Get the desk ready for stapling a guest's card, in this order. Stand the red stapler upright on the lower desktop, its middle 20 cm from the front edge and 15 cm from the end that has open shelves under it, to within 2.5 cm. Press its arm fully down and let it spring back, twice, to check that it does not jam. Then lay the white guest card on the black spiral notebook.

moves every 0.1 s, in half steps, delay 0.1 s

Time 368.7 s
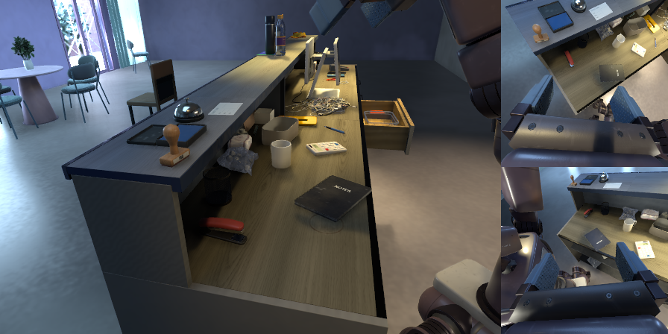C527 R661508498415539464464506593094e743558548 L535506373458566562582498558094e582458425

hold
L499510506498498498500
L498526518493492495500
L496548535487486491500
L494568549481480490500
L493584557477476489500
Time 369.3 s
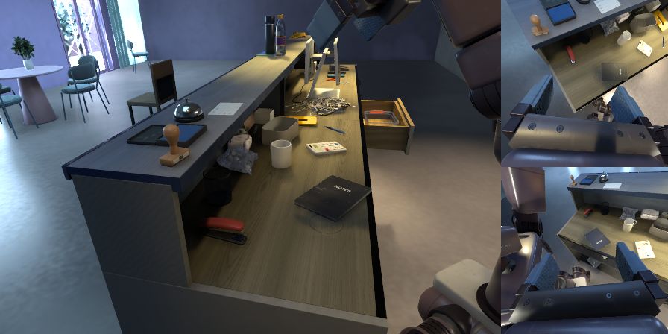C527 R661508498415539464464506593094e743558548 L534513378457572555577498563094e581460431

L491594561477474489500
L489598562477472489500
L489598560479472490500
L489600558479474492500
L487600556481474494476
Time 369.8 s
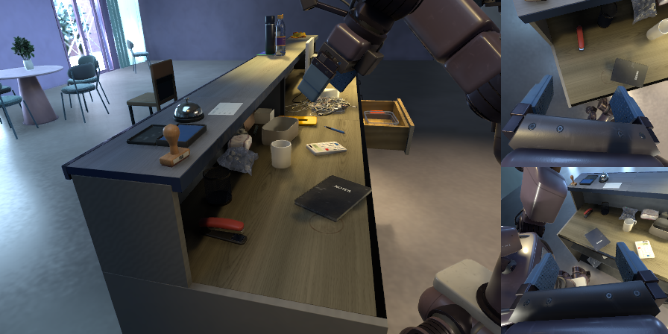C527 R661508498415539464464506593094e743558548 L531540395454585526559507581094e577484464

L484602552483476496500
L482604549485478496500
L479606545490482497500
L477606541494484497500
L472608534498488496500
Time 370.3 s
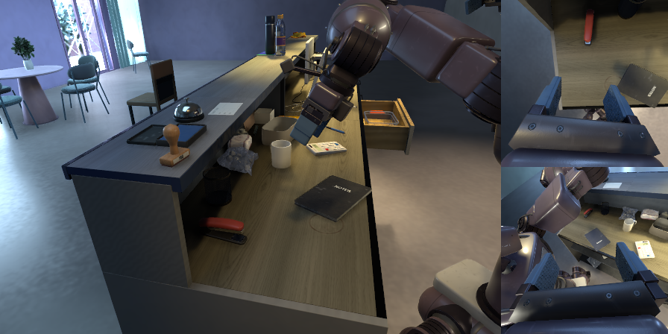C527 R661508498415539464464506593094e743558548 L526564407454588509545515588070e579506480

L469610526500492498500e482578514
L464610516506496497500e464564500
L459608511512500497500e446558484
L452606506514504496500e436558473
L448604504514504496500e438560469
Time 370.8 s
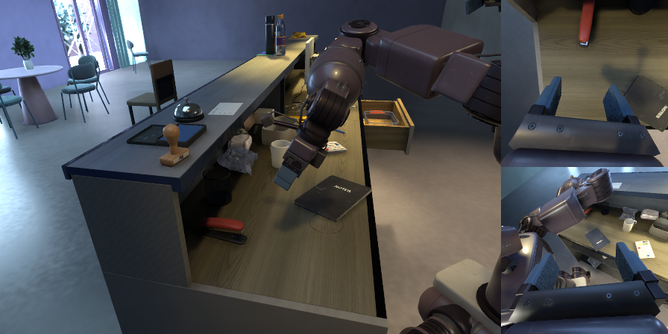C527 R661508498415539464464506593094e743558548 L517593412456589510541510591070e573526484

L440598507514502496500e442558467
L433592510512500497500e448556466
L425578513508498497500e458546471
L423560515504496498500e469538475
L433538514500496498500e480526482
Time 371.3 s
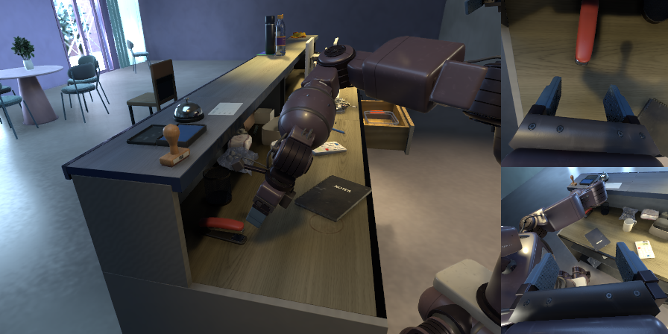C527 R661508498415539464464506593094e743558548 L498617414459589519541499591070e557542474

L449522512498496498500e489514489
L471508508498496500500
L488500503
L498498500
hold
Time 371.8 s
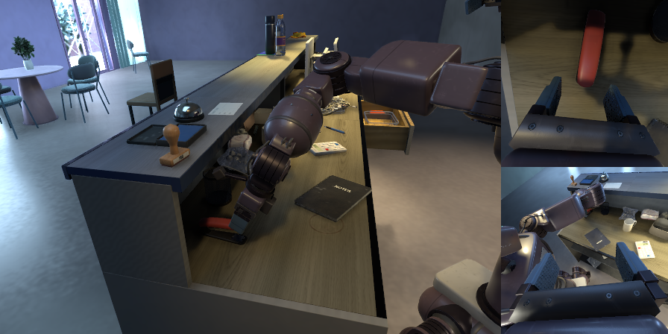C527 R661508498415539464464506593094e743558548 L490620416460590517539500592070e555544472

hold
L485510508
L470522516
L458534521
L458538521500502500500
L462534519e495540493
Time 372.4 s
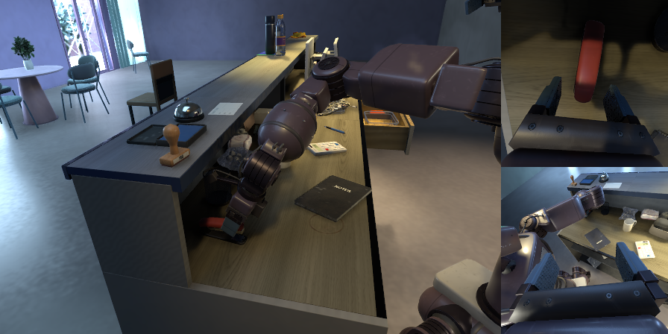C527 R661508498415539464464506593094e743558548 L484625419460590517539500592070e554547471

L467528514e500550496
L473524511e502546498
L479518509500500500460e504540496
L487512506500500500460e504526498
L496506502500500500460
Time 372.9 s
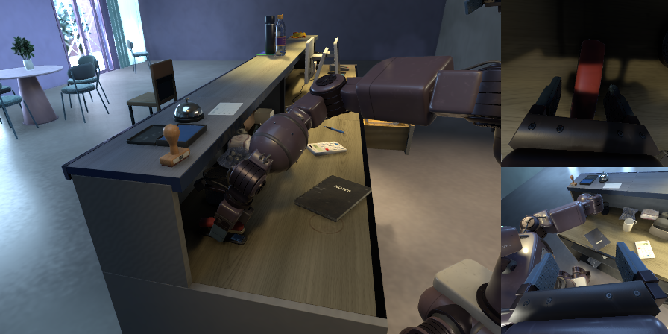C527 R661508498415539464464506593094e743558548 L477632423460590517540500592070e554558470

hold
L500500502500500500460
L500500500500500500460
L500498498500500500464
hold
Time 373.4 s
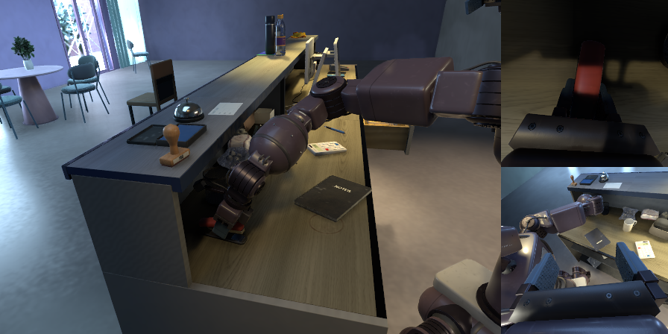C527 R661508498415539464464506593094e743558548 L477632423460590517539500592033e554560470

hold
hold
hold
hold
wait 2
L510484497
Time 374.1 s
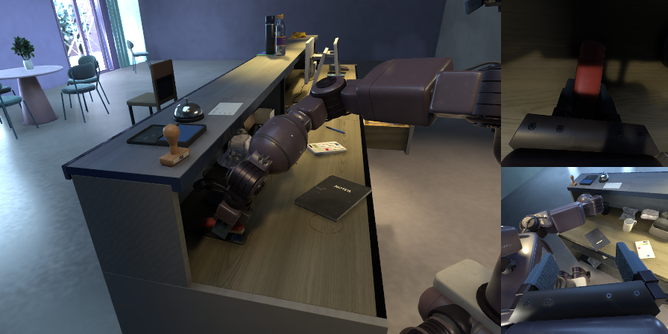C527 R661508498415539464464506593094e743558548 L477632423460590517539500592033e554560470

L521470491500498502500
L539466485500494502500
L556474479500492500500
L575484471500486498500
L591494465500480498500
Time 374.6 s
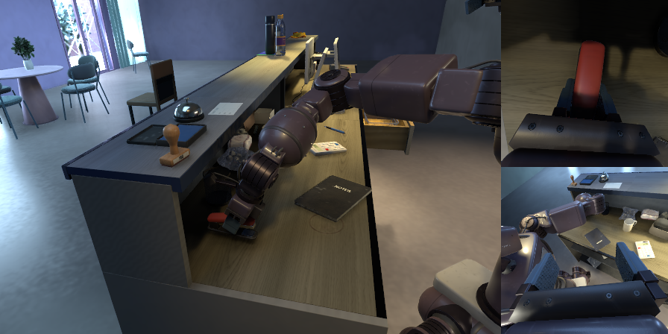C527 R661508498415539464464506593094e743558548 L486626419459590515535500594033e557556473

L602498462500478500500e529488525
L604498461500478500500e527490523
L600498462500478500500e524494519
L594502463500478500500e520502516
L579506470500482500500e515506510
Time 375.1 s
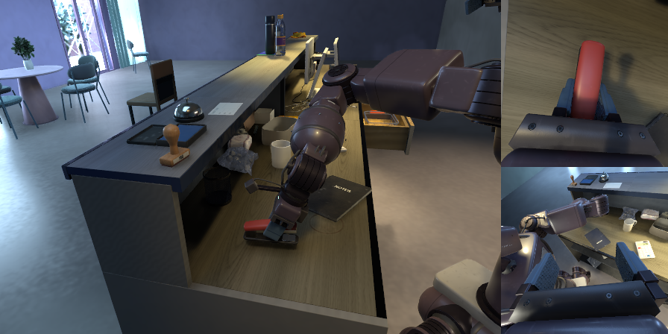C527 R661508498415539464464506593094e743558548 L511625410456590507517500599033e564554479

L562510477500486500500e511512507
L539518485500492500500e506516501
L519522492500496500500
L508516497
hold
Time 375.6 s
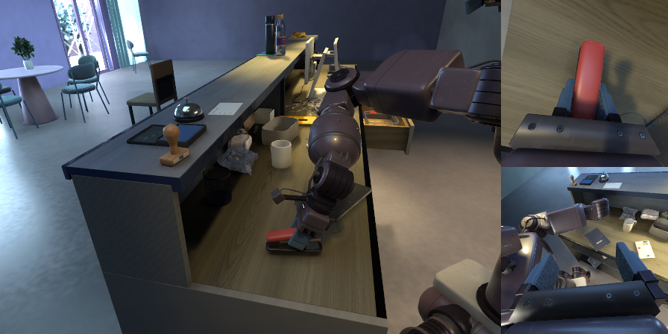C527 R661508498415539464464506593094e743558548 L522630405456590504508500600033e567557481

hold
hold
L498506498e504514502
L498512498e510528501
L500512498e514534502
L500508500500500500529e514528502
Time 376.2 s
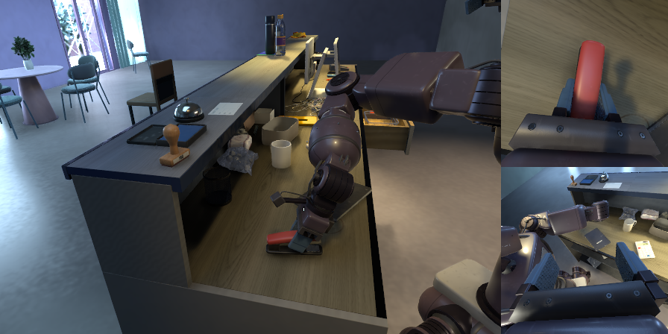C527 R661508498415539464464506593094e743558548 L522631405456590503508500600033e568560481

Le508518503
hold
hold
hold
L500500500
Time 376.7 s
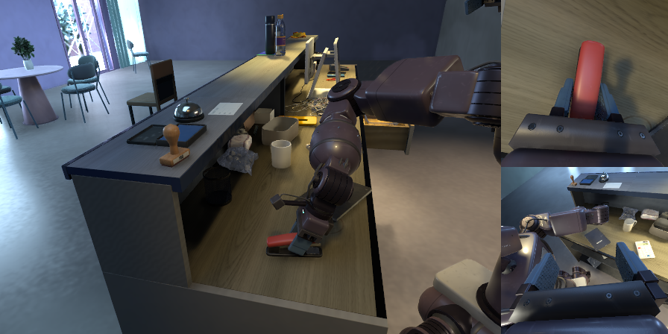C527 R661508498415539464464506593094e743558548 L522632405456590503508500600044e569564481

hold
hold
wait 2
L504484500
L508468499500500498500
L516454500500500496500
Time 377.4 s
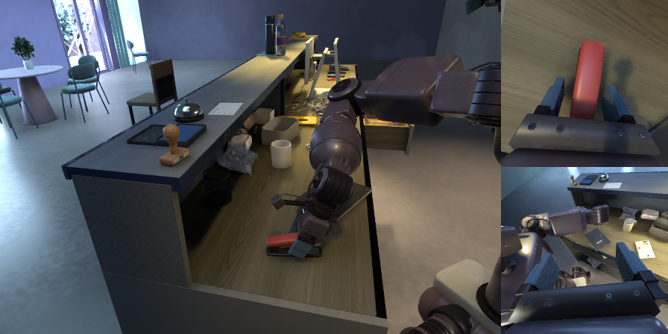C527 R661508498415539464464506593094e743558548 L523631405456590503508500600062e569564481

L522452499499498494460e501458508
L524460499500498496460
L522474497500500498460
L516490498
L506498499500500498460
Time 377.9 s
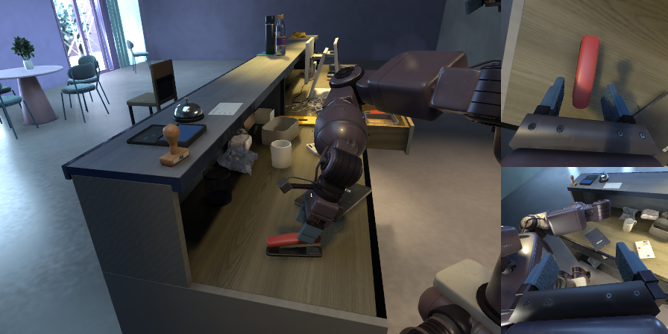C527 R661508498415538464464506593094e743558548 L528621405459591503507500600049e570556483

L500500500500500498473
L498500500500500500473
hold
hold
hold
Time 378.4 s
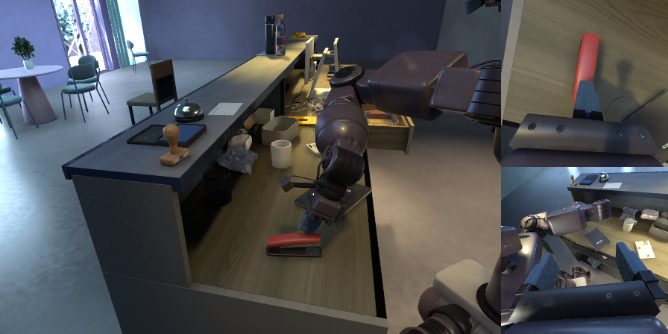C527 R661508498415539464464506593094e743558548 L528621405459591503507500600000e570556483

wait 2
L500514500
L500530500
L502538500
L500542500e500526496
L498550500e499528494
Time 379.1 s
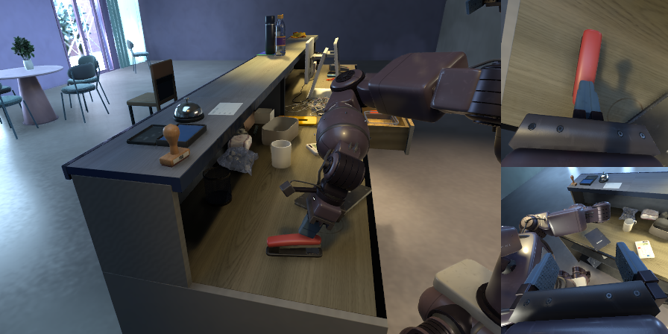C527 R662508498415538464464506593094e743558548 L529625405459591503507500600000e571559483

L496548500
L494542501
L494538501
hold
hold
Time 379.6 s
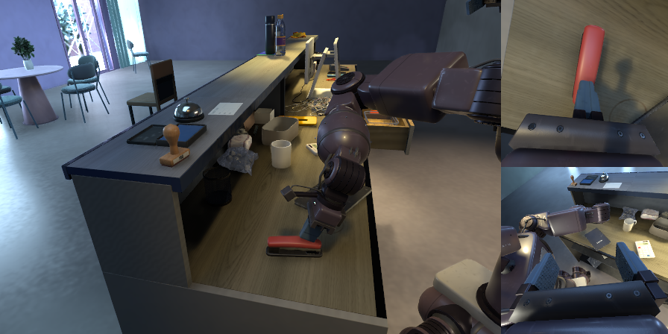C527 R662508498415538464464506593094e743558548 L529627404459591503507500600000e571560483

L494518501
L494498501
L494482501
L496476500e496478502
L498480500
L498484500
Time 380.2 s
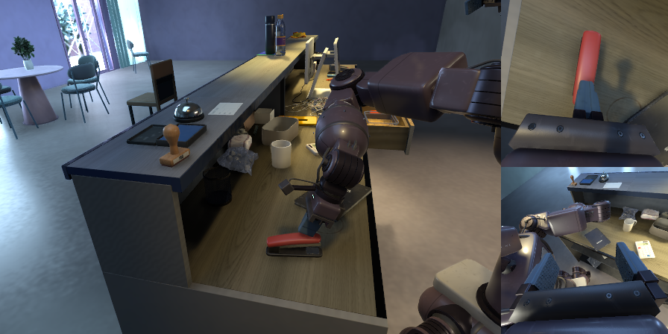C527 R661508498415539464464506593094e743558548 L529622404460591503507500600000e570557483

L500496500
L500510500
L500528500
L502540500
L500542500e502526496
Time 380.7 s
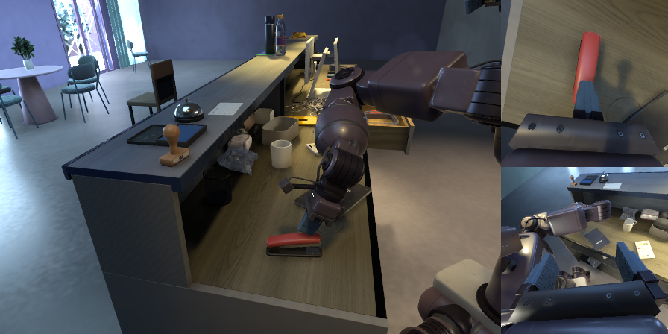C527 R661508498415538464464506593094e743558548 L528623405459591503507500600000e571558483

L500550500
L496548500
L496544500
L494540501
hold
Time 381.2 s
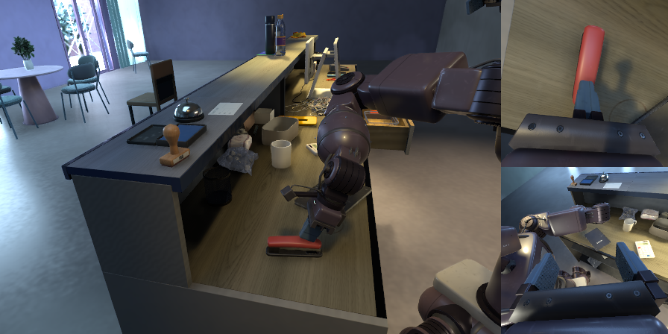C527 R662508498415538464464506593094e743558548 L529627404458591503507500600000e571560483

hold
R494494497 L494534501
R495482493502500500500e515474492 L494524501e505502491
R495468493e528456483 L494508503502502500500e515484488
R499454490e533442476 L494488503e535482486
R497448494500500500500e529440474 L496476500e549496490
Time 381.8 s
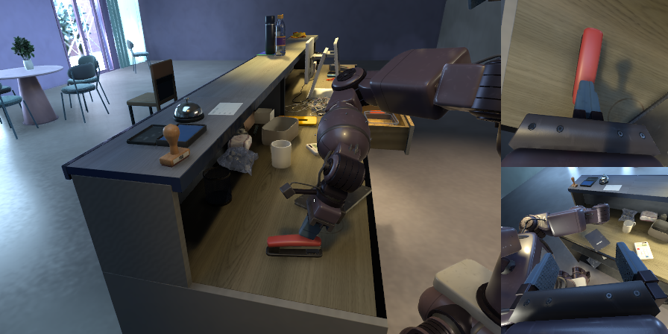C527 R662503497415538465464505593094e745553546 L529624405459591504507499600000e572557482

R498444502e525436477 L498464500500500500500e551494490
R500450504e521444477 L500456500e539474489
R502452502e518448480 L502452500e533462490
R498458502e516454482 L500456500e531468490
R496460504e514454484 L498458500e529470491
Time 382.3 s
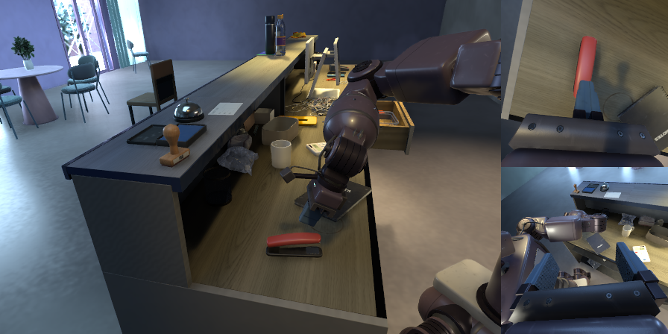C527 R662488497415538465463505593094e752536540 L528612405458591504507499600000e583550479

R496460504e514452486 L500458500498500498500e521462491
R498458502e515452488 L500458498e513454494
R498458504e513452490 L500458500e509452495
R498462504e511454493 L500460500e505452495
R498462504498500498500e511454493 L500460500e504452498
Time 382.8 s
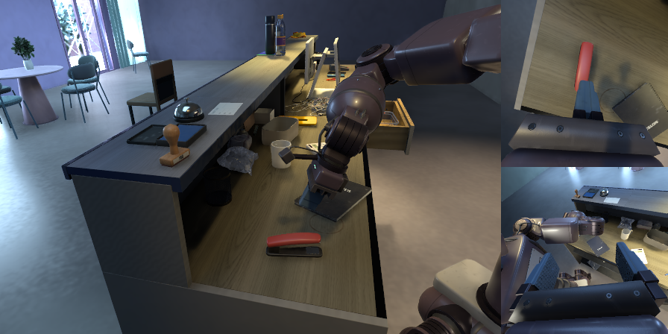C527 R661478498415538465463505593094e755523537 L528601405459591503507500600000e587539477

R498462502e511452495 L500460500e504454498
R498464502e513454494 L500464500e504458498
R500476500e516464496 L500476500e502470500
R500488500e514480498 L500490500
R500498500e508492499 Le500498500
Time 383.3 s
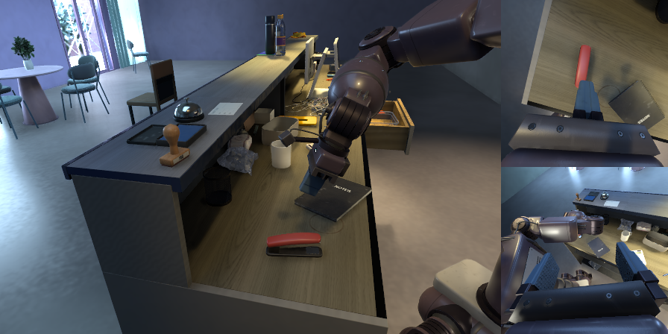C527 R661470498415539464464506593094e759513536 L528594405459591503507500600000e587530477

hold
L500496500
hold
L500498500
L489490507500506498500
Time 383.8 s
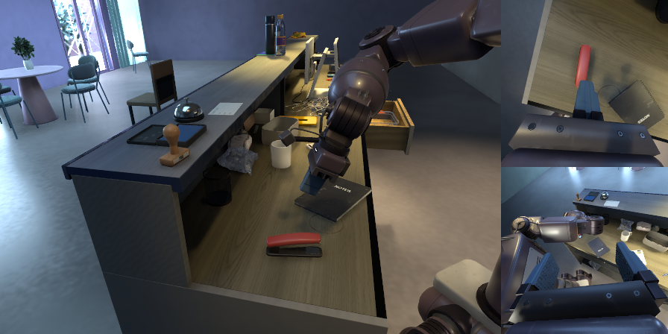C527 R661470498415539464464506593094e759513536 L528594405459591503507500600000e587530477

L478478517504512496500
L462462533507522493500
L449448548509528493500e469452496
L441438563509530495500
L440434576509528495500
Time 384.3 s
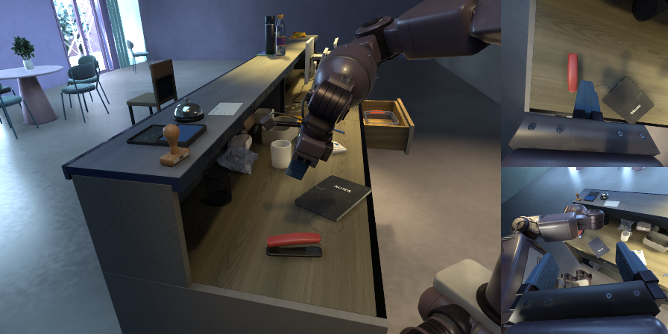C527 R661470498415539464464506593094e759513536 L518583414465593515526494596000e582521476

L444436585508524497500
L449440593506518497500
L457446598502512500500
L462448601498506500500e537456520
L468452604496500500500
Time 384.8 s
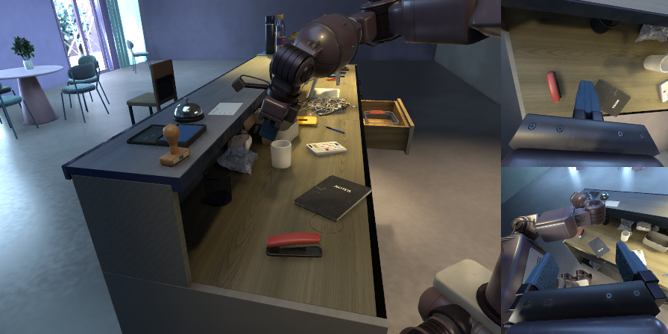C527 R661470498415539464464506593094e759513536 L507570435470593523539490592000e585512479

L471454608496496502500
L468460606495494505500
L460466605495494509500
L443472599498492514500
L430482593500490520500e496508498
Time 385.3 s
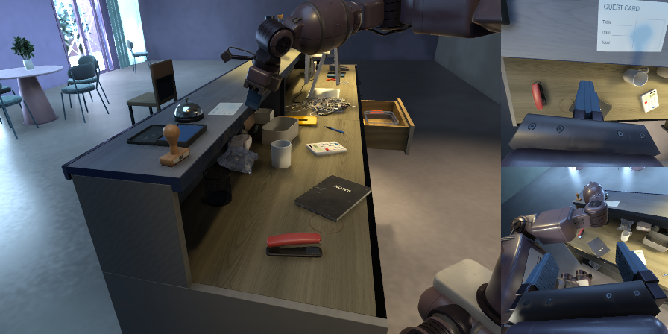C527 R661470498415539464464506593094e759513536 L496558464464592517535496594000e594506483

L421490578501490526500
L421498564503490528500
L437502544505492524500
L455504528504494516500
L475502511501496510500
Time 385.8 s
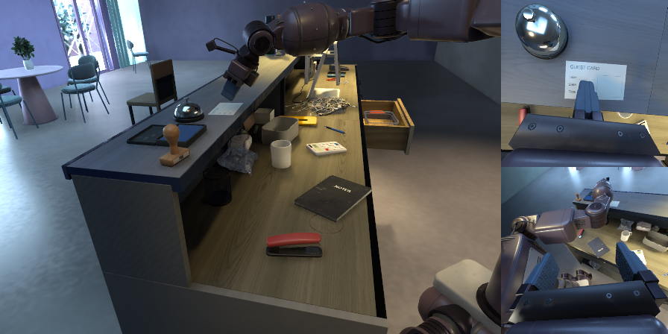C527 R661470498415539464464506593094e759513536 L479557480446583515528500596000e590512481

hold
hold
hold
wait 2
L500502498
hold
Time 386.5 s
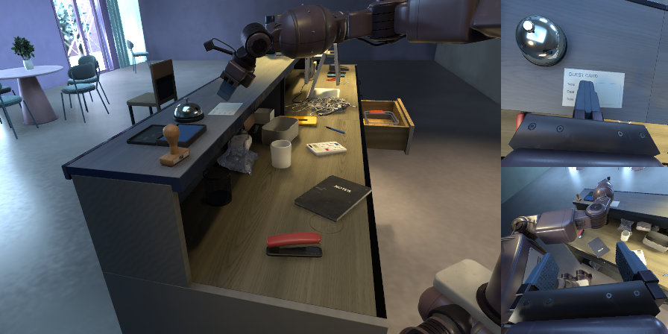C527 R661470498415539464464506593094e759513536 L478557480444582515527501596000e590512481

hold
hold
L489504509
L478510519
L463516529502500498500
L454520536
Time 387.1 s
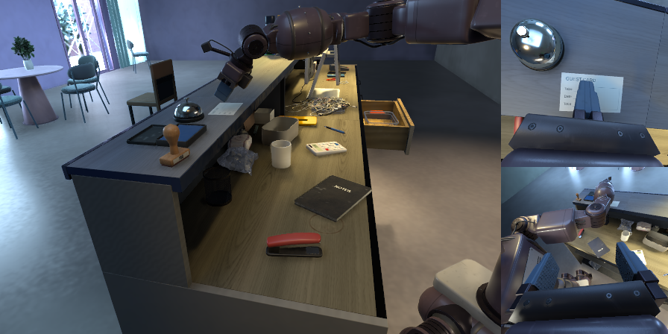C527 R661470498415539464464506593094e759513536 L475559482444582515527501596000e588513480

L452520534502502500500
L459524527
L470520518
L479518511
L489508505
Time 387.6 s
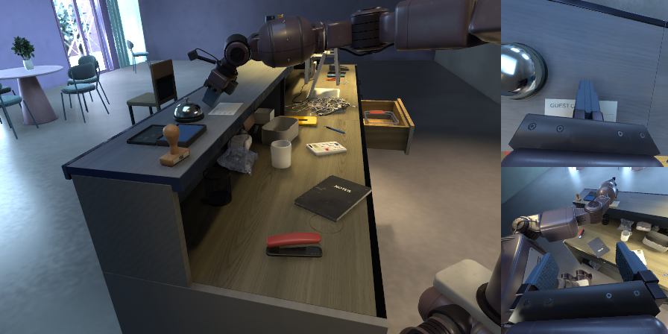C527 R661470498415539464464506593094e759513536 L465564489445582516528500596000e577518474

hold
hold
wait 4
L500500502
hold
hold
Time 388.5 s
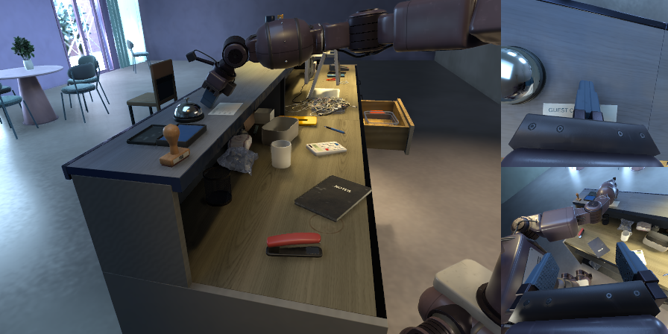C527 R661470498415539464463506593094e759513536 L464565489445582516528500596000e575518473

hold
L500502500
L498506498500498500500
L498510498
hold
L506512497
L515510494
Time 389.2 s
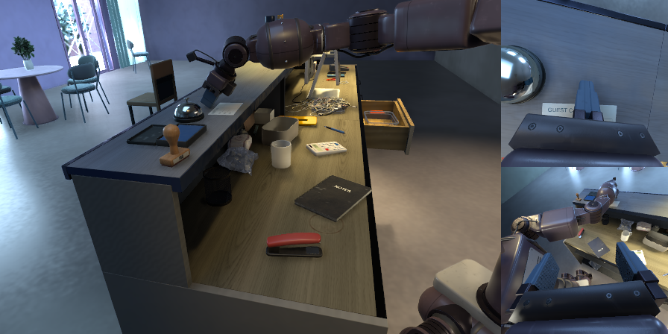C527 R661470498415539464464506593094e759513536 L464565489445582516527500596000e575519473

L527510493
L535510492
L537510494
L537510494
L537508494
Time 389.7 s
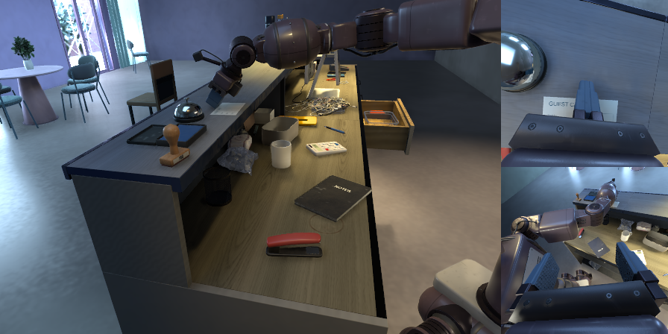C527 R661470498415539464463506593094e759513536 L469565488443581516527500596000e581518476

L537508494
L534510494
L532510494
L524510495
L514510496
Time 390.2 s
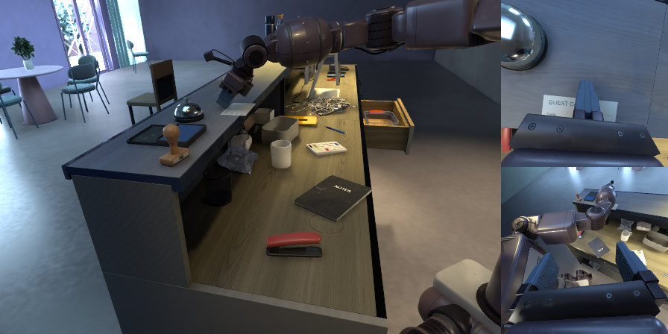C527 R661470498415539464463506593094e759513536 L477565487444581516527499596000e589518480

hold
hold
Le502518498
L502510498498500498500e503546494
Le503564490
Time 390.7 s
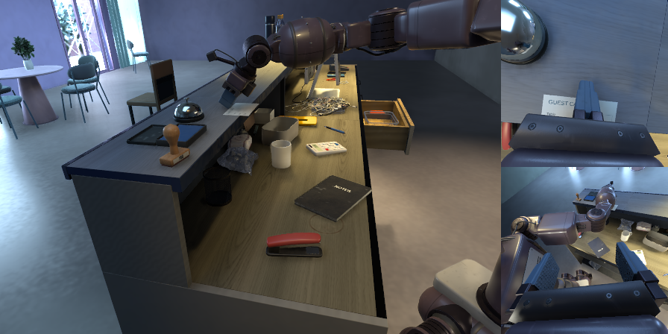C527 R661470498415539464464506593094e759513536 L478565487444581516527499596000e590519480

Le502568486
Le500570482
L500510496e495568478
L498510496e493570473
Le490568469
